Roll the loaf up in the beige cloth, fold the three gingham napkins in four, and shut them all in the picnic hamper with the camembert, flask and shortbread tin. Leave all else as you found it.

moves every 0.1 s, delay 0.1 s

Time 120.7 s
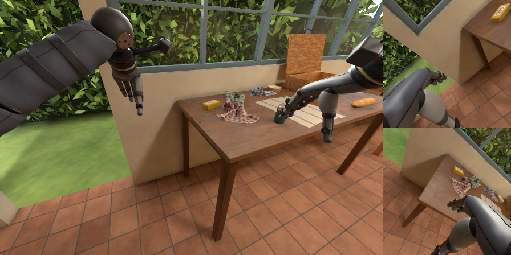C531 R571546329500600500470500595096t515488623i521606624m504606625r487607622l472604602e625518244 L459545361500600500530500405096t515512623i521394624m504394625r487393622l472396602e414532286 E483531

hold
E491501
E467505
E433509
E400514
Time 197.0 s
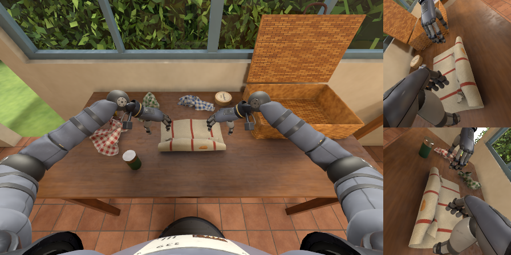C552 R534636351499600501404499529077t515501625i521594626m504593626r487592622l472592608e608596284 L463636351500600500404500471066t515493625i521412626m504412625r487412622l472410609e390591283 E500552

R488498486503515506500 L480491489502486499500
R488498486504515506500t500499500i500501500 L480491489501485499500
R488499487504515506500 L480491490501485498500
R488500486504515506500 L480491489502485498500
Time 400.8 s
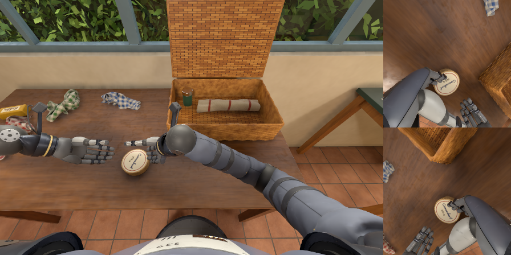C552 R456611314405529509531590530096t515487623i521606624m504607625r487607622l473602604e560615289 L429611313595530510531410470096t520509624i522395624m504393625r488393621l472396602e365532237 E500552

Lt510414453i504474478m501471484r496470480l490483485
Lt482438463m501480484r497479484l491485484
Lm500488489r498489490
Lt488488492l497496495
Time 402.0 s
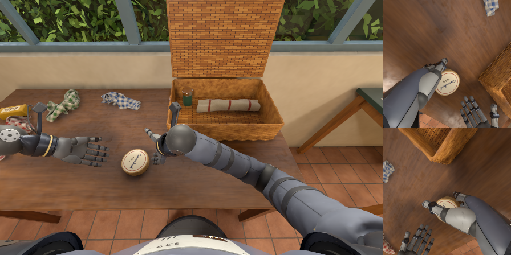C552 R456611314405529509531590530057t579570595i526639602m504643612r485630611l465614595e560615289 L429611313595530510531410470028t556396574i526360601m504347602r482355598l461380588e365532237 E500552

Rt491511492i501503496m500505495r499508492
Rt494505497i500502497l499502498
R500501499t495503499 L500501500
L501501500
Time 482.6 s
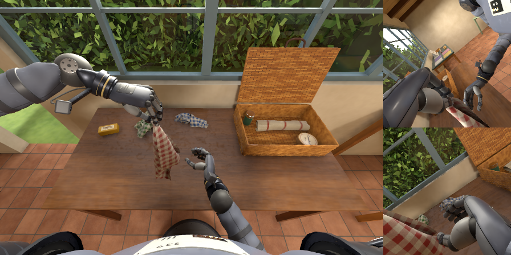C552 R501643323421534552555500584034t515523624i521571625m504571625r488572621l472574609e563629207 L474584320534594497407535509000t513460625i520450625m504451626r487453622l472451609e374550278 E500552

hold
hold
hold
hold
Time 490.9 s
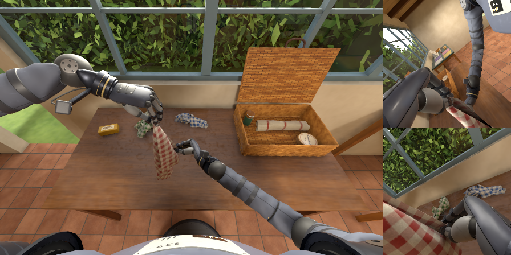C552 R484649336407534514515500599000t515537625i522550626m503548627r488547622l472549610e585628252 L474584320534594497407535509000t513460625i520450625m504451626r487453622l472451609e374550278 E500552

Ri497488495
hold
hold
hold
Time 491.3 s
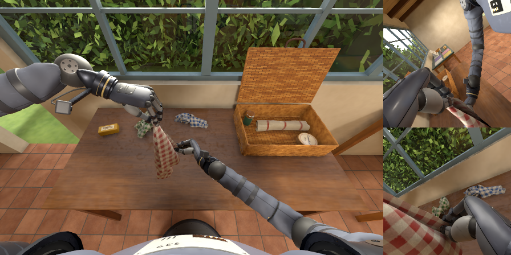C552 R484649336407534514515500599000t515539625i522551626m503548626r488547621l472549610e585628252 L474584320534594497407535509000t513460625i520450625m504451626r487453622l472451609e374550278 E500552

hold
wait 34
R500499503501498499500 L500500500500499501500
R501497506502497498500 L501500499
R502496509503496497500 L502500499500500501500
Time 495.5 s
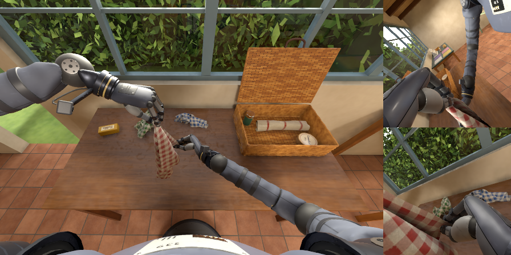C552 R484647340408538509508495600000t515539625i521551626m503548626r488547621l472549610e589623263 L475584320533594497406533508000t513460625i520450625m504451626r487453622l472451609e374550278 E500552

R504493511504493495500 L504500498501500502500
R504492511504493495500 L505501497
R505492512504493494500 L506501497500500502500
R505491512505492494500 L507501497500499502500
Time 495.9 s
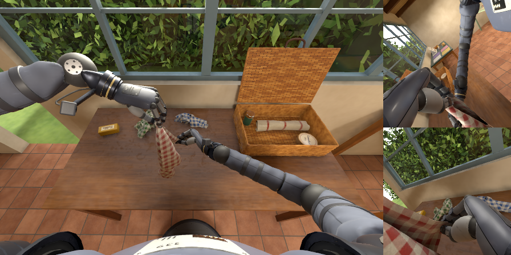C552 R486645345411545502496488599000t515539625i521551626m503548626r488547621l472549610e594615274 L477584319530595498405530508000t513460625i520450625m504451626r487453622l472451609e375549280 E500552

R506490512505491494500 L507500496500499502500
R506490512505491494500 L507501496500499502500
R506489512505491493500 L508501496
R506489512506490493500 L508501496500500502500
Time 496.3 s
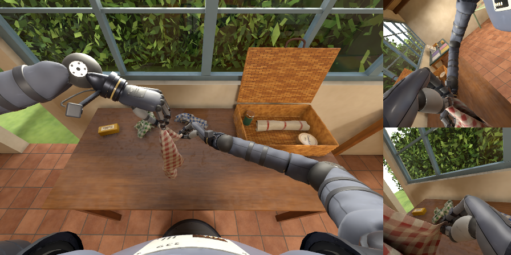C552 R488641350415552495483482597000t515539625i521551626m503549626r488547621l472549610e599603287 L480585317527596498404527507000t513460625i520450625m504451626r487453622l472451609e376548282 E500552

R507488512506490493500 L509501495500500503500
R507487511506490493500 L510501495
R507486511506490493500 L510501495501499502500e504492505
R507486510506490493500 L510501495501499502500
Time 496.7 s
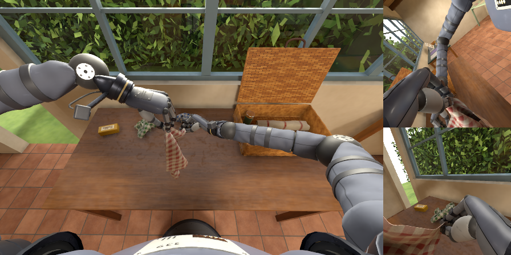C552 R491637354421560489469476592000t514539625i521551626m503549627r488547621l472549610e600586298 L483585316524597498403524507000t513460625i520450625m504451626r487453622l472451609e379546284 E500552

R507486510506490492500 L510500494500499502500
R508485510506490492500 L511501494500499503500
R508485509506489492500 L511501495
R508485508506489492500 L511501495500500502500
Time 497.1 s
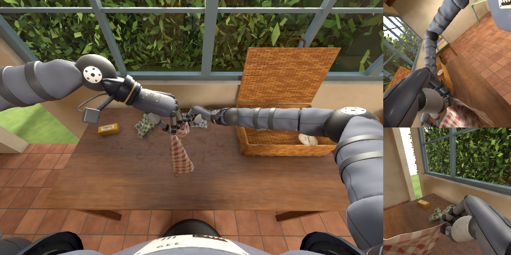C552 R495630359432571483451472583000t514539625i521551626m503549627r488547621l472549610e598569306 L488586313520598499402520505000t513460625i520450625m504451626r487453622l472451609e381543288 E500552

R508484508506489492500 L511502494500500503500
R508483508506490493500 L512502494500499503500
R508483507506489493500e493475505 L512501494501499502500
R509484506506489492500 L512501494501499502500
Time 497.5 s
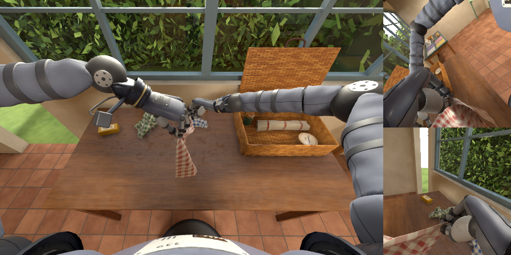C552 R499624362443580480436471571000t514540624i521551626m503549627r488547621l472549610e594554310 L493587311517599499401517504000t513460625i520450625m504451626r487453622l472451609e385540292 E500552

R509484505506490492500 L513502493500499502500
R509483505506490492500 L513502493500500503500
R508483505506489493500 L512501494500500503500
R508483504506489493500 L512501494500499502500e514488508
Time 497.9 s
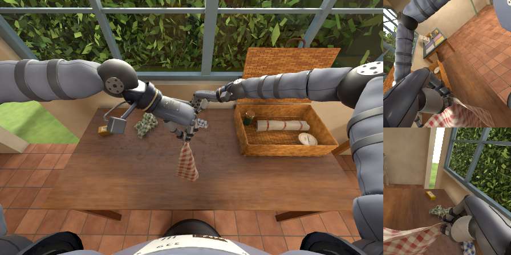C552 R503618365456587480422474557000t514540624i521551626m503549627r488547621l472549610e591545311 L498588308513599499401513504000t513460625i520450625m504451626r487453622l472451609e390537296 E500552

R508484503506490493500 L512502494500499502500
R508482502506491493500 L512501494501500502500
R508483501506491493500 L512501494501500502500
R508483501506490493500e498488498 L512501494500499502500
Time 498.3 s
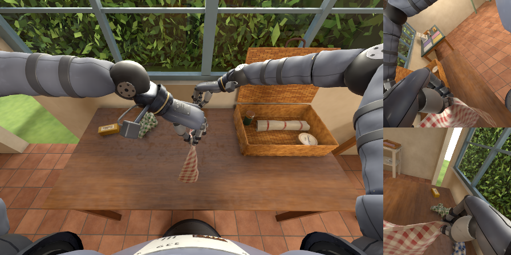C552 R507611366468593483412478543000t514540624i521551626m503550627r488547621l472549610e588536311 L503588306509600500400509503000t513460625i520450625m504451626r487453622l472451609e396532299 E500552

R508484501505490493500e499491498 L512502494500499502500
R508485501505491494500t503518493e500492498 L512502495500499502500
R507485500505492494500e501491497 L511501494500500502500
R508485499505492494500 L510501495500500502500
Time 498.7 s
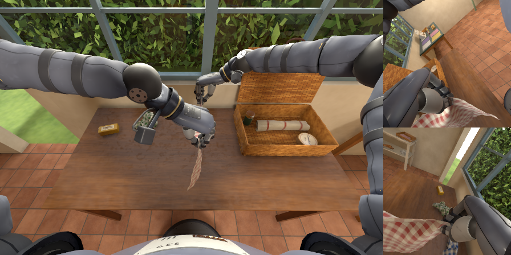C552 R510605367478597486406483530000t514540624i521551626m503550627r488547621l472549610e588531310 L507589304507600500400507502000t513460625i520450625m504451626r487453622l472451609e403529303 E500552

R507485498505492494500 L510501495500499502500
R506486498504493495500 L510501495
R506487498504493495500e500493498 L509501495501500501500
R506488498504493495500e502495497 L508501495500500502500
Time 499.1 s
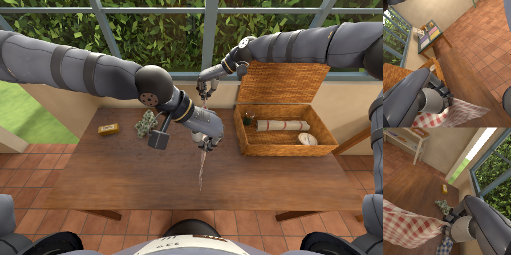C552 R514598366489599492402490516000t514540624i521551626m503550627r488547621l472549610e587527309 L512590301504600500400504501000t513460625i520450625m504451626r487453622l472451609e408526305 E500552

R506489498503494495500e502495497 L508501496
R506490498503495496500 L508501496500499501500
R505490498503495497500 L507501496
R504491497503495497500 L506501496500500501500
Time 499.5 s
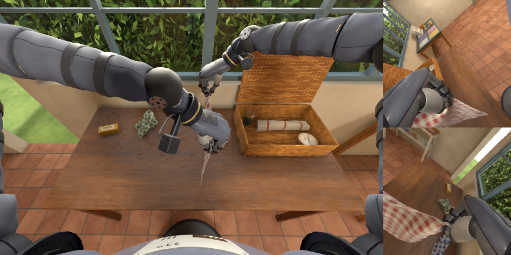C552 R517593366496600497400496507000t514540624i521551626m503550627r488547621l472549610e588524308 L516590300501600500400501501000t513460625i520450625m504451626r487453622l472451609e413524307 E500552

R503492497502496497500 L505500497
R501496499501498498500 L503500499
R500499500 L501500500
hold
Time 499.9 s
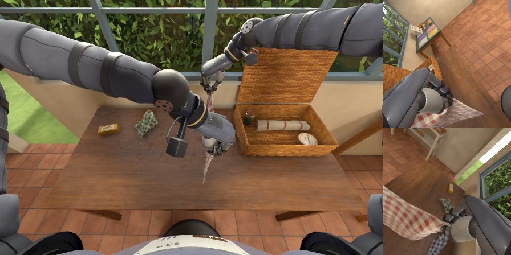C552 R519590365500600500400500501000t514540624i521551626m503550627r488547621l472549610e588522307 L518590299500600500400500501000t513460625i520450625m504451626r487453622l472451609e416523308 E500552

hold
hold
hold
hold
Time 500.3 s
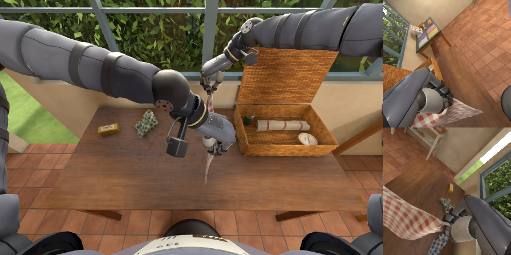C552 R519590365500600500400500501000t514540624i521551626m503550627r488547621l472549610e588522307 L518591299500600500400500501000t513460625i520450625m504451626r487453622l472451609e416523308 E500552

hold
hold
hold
hold
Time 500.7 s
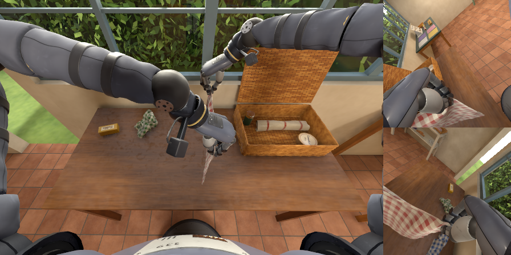C552 R519590365500600500400500501000t514540624i521551626m503550627r488547621l472549610e588522307 L518591299500600500400500501000t513460625i520450625m504451626r487453622l472451609e416523308 E500552

hold
hold
hold
hold
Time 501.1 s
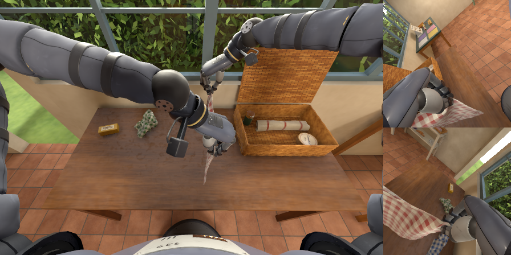C552 R519590365500600500400500501000t514540624i521551626m503550627r488547621l472549610e588522307 L518590299500600500400500501000t513460625i520450625m504451626r487453622l472451609e416523308 E500552

hold
hold
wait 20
R500504500e500504500 L500504500e502500499
R500511500e500511500 L500512500e502508499
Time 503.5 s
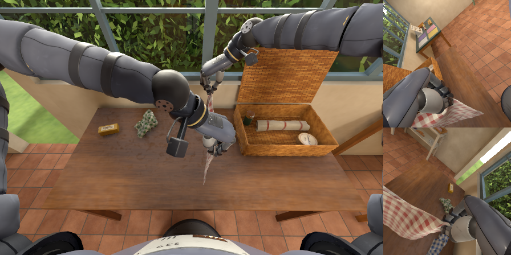C552 R519590365500600500400500501000t514540624i521551626m503550627r488547621l472549610e588522307 L518590299500600500400500501000t513460625i520450625m504451626r487453622l472451609e416523308 E500552

R500519500e500518500 L500519500e501517500
R500525500e500522501 L500524500e502522501
R500525500e500522501 L500524500e502521501
R500520500e500519500 L500520500e501520500
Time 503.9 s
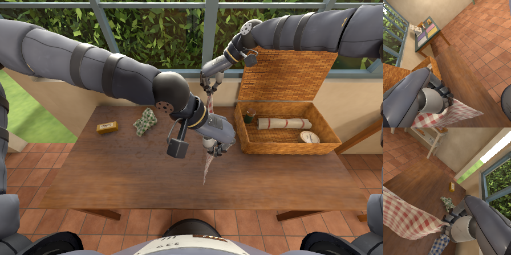C552 R519591365500600500400500501000t514540624i521551626m503550627r488547621l472549610e588524307 L518591299501600500400501501000t513460625i520450625m504451626r487453622l472451609e417524308 E500552

R500517500e500518499 L500518499e500519500
R500517499e500519500 L500518499e500519500
R500518499e500519500 L499518499e500519500
R500519500e500519500 L500519500e501519500
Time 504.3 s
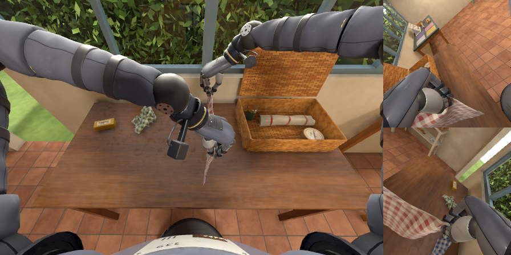C552 R519592365500600500400500501000t514540624i521551626m503550627r488547621l472549610e588524307 L518592299500600500400500501000t513460625i520450625m504451626r487453622l472451609e417524308 E500552

R500519501e500519500 L500519500e501519500
R500518500e500519500 L500519500e501519500
R500516500e500518499 L500516500e500518499
R500511499e500515498 L500511500e499515498
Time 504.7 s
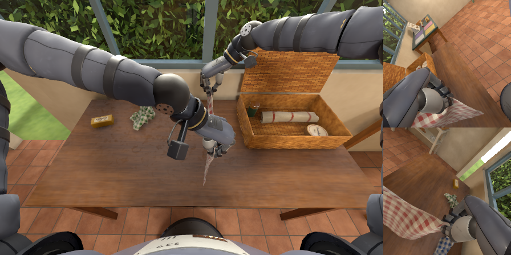C552 R519592365500600500400500501000t514540624i521551626m503550627r488547621l472549610e588523307 L518592299500600500400500501000t513460625i520450625m504451626r487453622l472451609e417523308 E500552

Le500507498
hold
hold
hold
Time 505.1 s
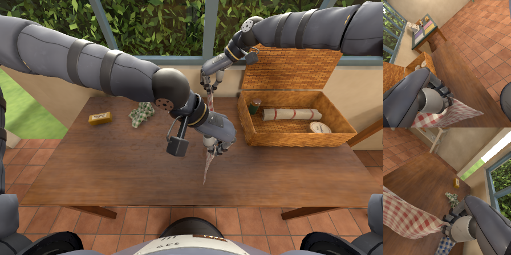C552 R519589365500600500400500501000t514540624i521551626m503550627r488547621l472549610e588521307 L518590299500600500400500501000t513460625i520450625m504451626r487453622l472451609e417522307 E500552

hold
hold
hold
R498501500 L498501499
R496503500 L496503499
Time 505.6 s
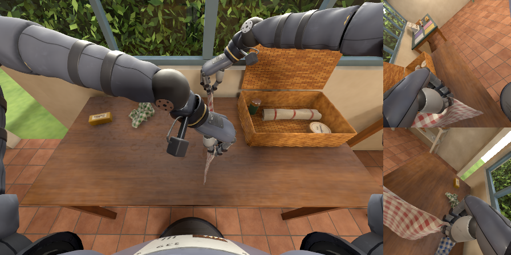C552 R519590365500600500400500501000t514540624i521551626m503550627r488547621l472549610e588522307 L518590299500600500400500501000t513460625i520450625m504451626r487453622l472451609e417522307 E500552

R491506500 L491506499
R485510500 L485510498500500501500
R481512499 L481512498
R480513499 L480513498
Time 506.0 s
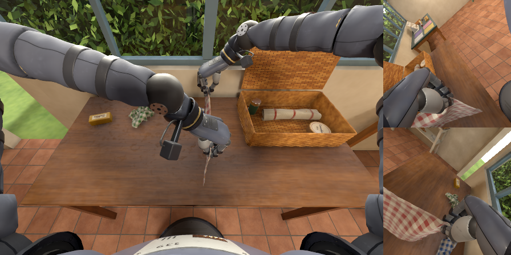C552 R516592365500600500400500501000t514540624i521551626m503550627r488547621l472549610e585523308 L515592298500600500400500501000t513460625i520450625m504451626r487453622l472451609e413523307 E500552

R480513499 L480513497
R480513499 L480513497
R480514500 L481513498
R480514500500499500500 L481514497
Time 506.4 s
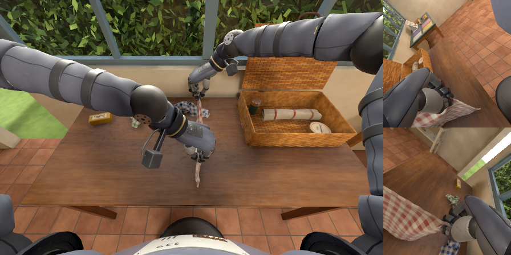C552 R507598365500600500400500501000t514540624i521551626m503550627r488547621l472549610e580525311 L506598297500600500400500501000t513460625i520450625m504451626r487453622l472451609e405527304 E500552

R480513499 L480514497
R480514499 L480513498e483506490
R481514500 L481513498500500501500
R481515499500500501500e491518506 L481514499501500502500
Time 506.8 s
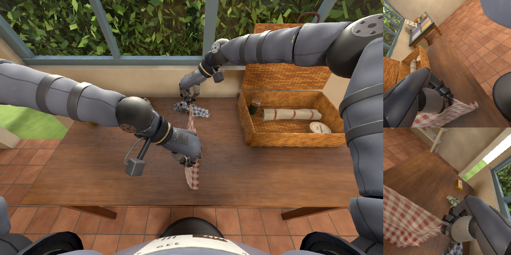C552 R498604365500600500400500500000t514540624i521551626m503550627r488547621l472549610e573529314 L497604296500600500400500501000t513460625i520450625m504451626r487453622l472451609e397532300 E500552

R482515500501500502500e494521506 L482516499
R483516500e494521505 L482516500500500502500
R482515500500500502500e490519505 L482515500
R482515500500500502500e488516504 L482515500500500502500
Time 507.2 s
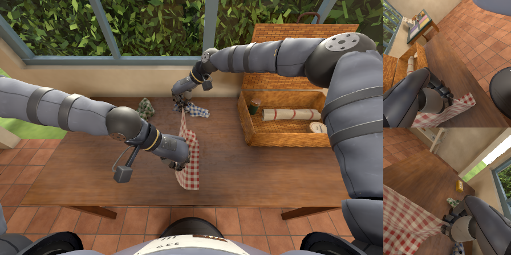C552 R490611365499600500400499500000t514540624i521551626m503550627r488547621l472549610e569537317 L489611296498600500400498501000t513460625i520450625m504451626r487453621l472451609e391535296 E500552

R482515500500500502500e486512503 L482515500500500503500
R482515500500500502500e486514503 L482515500
R482516500500500502500e486515502 L482516500500500502500
R482516500501500502500 L482516500500500502500
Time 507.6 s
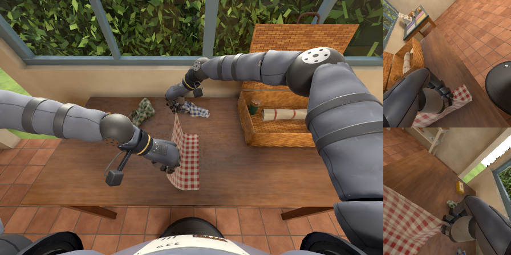C552 R482618365496600500400496500000t514540624i521551626m503550627r488547621l472549610e563543318 L481618296495600500400495501000t514460625i520450625m504451626r487453621l472451609e386539292 E500552

R482516500501500502500 L482515500500500502500e488513488
R482516500500500502500 L482515500500500502500e484518485
R482515500 L482515500500500502500e487515486
R482515500500500502500 L482516500500500502500
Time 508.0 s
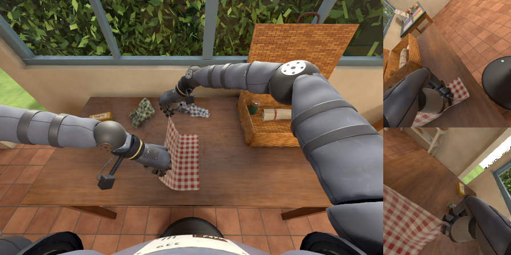C552 R474624365493600500400493500000t514540624i521551626m503550627r488547621l472549610e557550319 L473624296492600500400492500000t514460625i520450625m504451626r487453621l472451609e380544286 E500552

R482515500 L482515500500500502500e489510486
R482516500501500502500e485523498 L482515500500500502500e487514484
R482515500501501502500e487525497 L482515500500500502500
R482516500500501502500e484525495 L482515500500500502500
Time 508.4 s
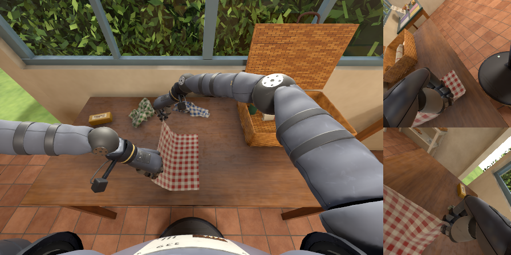C552 R466631365490600500400490500000t514540624i521551626m503550627r488547621l472549610e549558318 L465631296490599500401490501000t514460625i520449626m504451626r487453621l472451609e375550280 E500552

R482516500500500502500e481524493 L482515500e492509486
R482515500e479523491 L482515500500500502500e491512483
R483514500501500501500e479521491 L483515499
R485513500500500502500e479518490 L485513500500500502500
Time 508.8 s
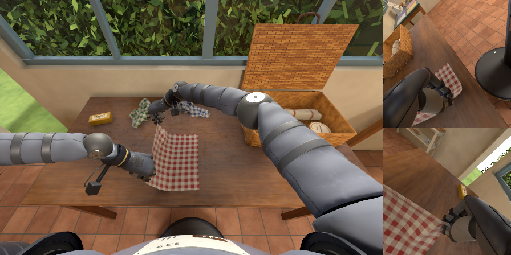C552 R458638365488599500401488500000t514540624i521551626m503550627r488547621l472549610e541569315 L457638296487599500401487501000t514460625i520449626m504451626r487453621l472451609e372554274 E500552

R491509500e485512492 L490508500
R495504500e491507495 L496504500
hold
hold
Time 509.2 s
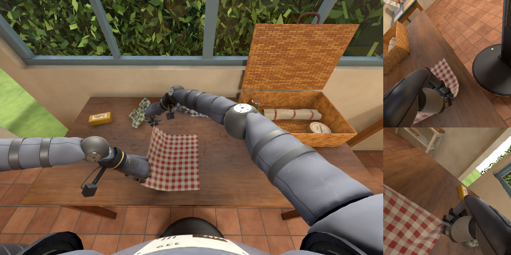C552 R454642365486599500401486500000t514540624i521551626m503550627r488547621l472549610e535574312 L453642296485599500401485501000t514460625i520449626m504451626r487453621l472451609e371555271 E500552

R500500500
hold
hold
R502500500 L501500500
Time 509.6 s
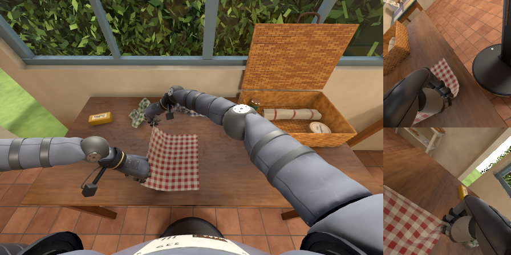C552 R453642365486599500401486500000t514540624i521551626m503550627r488547621l472549610e534575312 L453642296485599500401485501000t514460625i520449626m504451626r487453621l472451609e371555271 E500552

R505499500 L504499500
R510498501 L510498501
R515498501500500501500e521502505 L515498501500500501500
R520498502500500502500e527503505 L519498501
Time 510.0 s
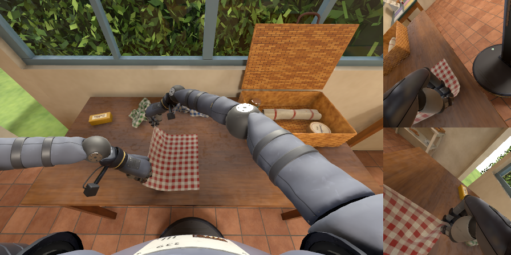C552 R455642365486599500401486500000t514540624i521551626m503550627r488547621l472549610e537574313 L455641296485599500401485501000t514460625i520449626m504451626r487453621l472451609e372555273 E500552

R521497502e527500504 L521497501501500501500
R521496502500500501500e525499504 L522497501501500501500
R520497501500500501500 L521497501500500501500
R521498501500500501500 L520498501500500501500
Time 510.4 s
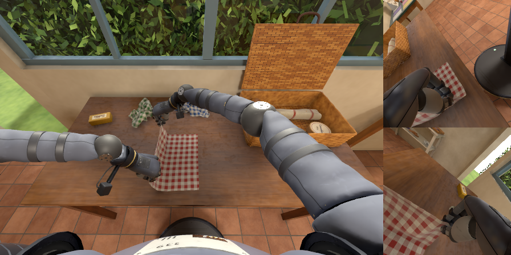C552 R463640366484599500401484500000t514540624i521551626m503550627r488547621l472549610e548575315 L463640297484599501401484500000t514460625i520449626m504451626r487453621l472451609e377556282 E500552

R520499501500500502500 L520499501500500502500
R520503501500500502500 L520503500500500502500
R520507500500500502500 L520507500500500502500
R519509500500500503500 L519509500500500502500
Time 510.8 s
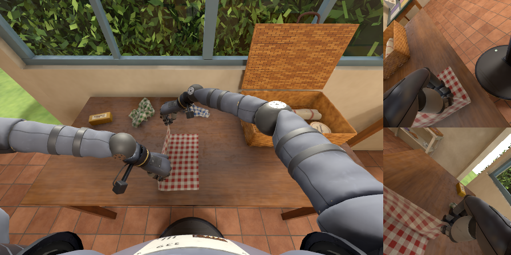C552 R472640366482598501402482500000t514540624i521551626m503550627r488547621l472549610e558575315 L471640297481598500402481500000t514460625i520449626m504451626r487453621l472451609e384558291 E500552

R519510500500500503500 L518509500500500503500e523507520
R519510499499500503500 L518509500500500503500e524507519
R519509499499499503500 L519510500501500503500e522509517
R519510500500499503500 L519510499501500503500e523512515
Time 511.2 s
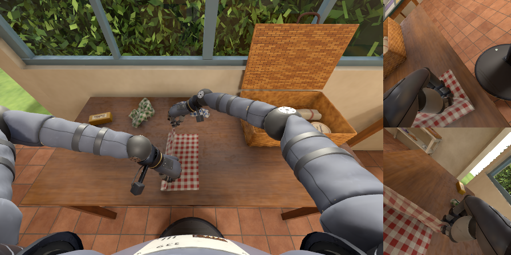C552 R480644366478597500403478501000t514540624i521551626m503550627r488547621l472549610e565579314 L479644297477597500403477501000t514460625i520449626m504451626r487453621l472451609e393561299 E500552

R518510500500500503500 L519510499500500503500e525510515
R518511499500500503500 L518511500500500503500
R518511499500500503500 L517511500500500503500
R517513500500500503500 L516512500500500503500
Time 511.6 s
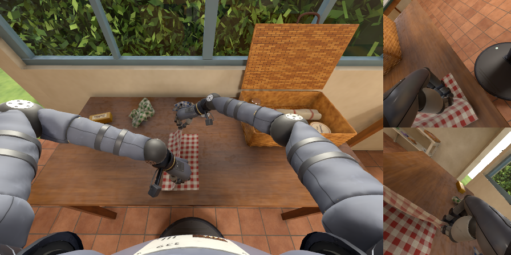C552 R488649366473596500404473500000t514540624i521551626m503550627r488547621l472549610e571584311 L487649297472596500404472500000t514460625i520449626m504451626r487453621l472451609e404566306 E500552

R515514500500500503500 L515514500500500503500
R514515500500500503500 L515515500500500503500
R514516500500500504500 L514516500501500503500
R514516500500500504500 L514516499501500503500
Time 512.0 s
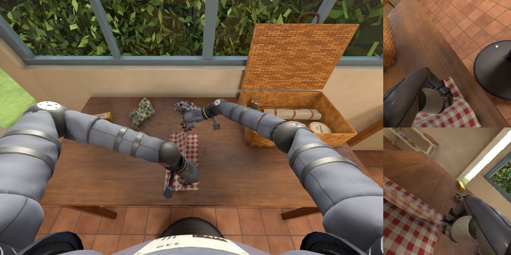C552 R494654366469595500405469500000t514540624i521551626m503550627r488547621l472549610e573588308 L493654297468595500405468500000t514459625i520449626m504451626r487453621l472451609e413571310 E500552

R514515499500500503500 L514515499500500503500
R514515499500500503500 L514515500500500503500
R513516500500500503500 L513516500500500503500
R511516500500500503500 L511516500500500503500
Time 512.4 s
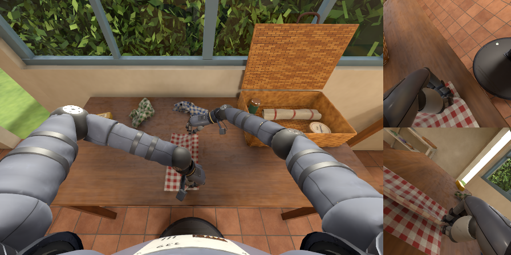C552 R501661366464593500407464500000t514540624i521551626m503550627r488547621l472549610e573593306 L500662297463593500407463500000t514459625i520449626m504451626r487453621l472451609e423576312 E500552

R509514500500500503500 L509514500500500503500
R506510500500500502500 L506510499
R502505500 L503505500501500501500
hold
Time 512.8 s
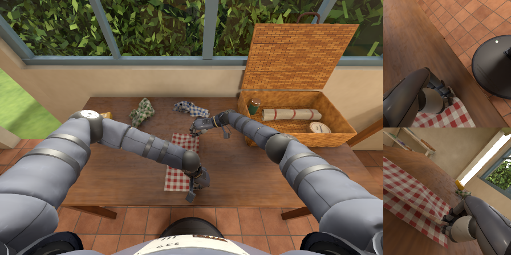C552 R504667366460592500408460500000t514540624i521551626m503550627r488547621l472549610e569597304 L503667297459591500409459500000t514459625i520449626m504451626r487453621l472451609e430580312 E500552

L500500500
R501500500
R501500500
hold
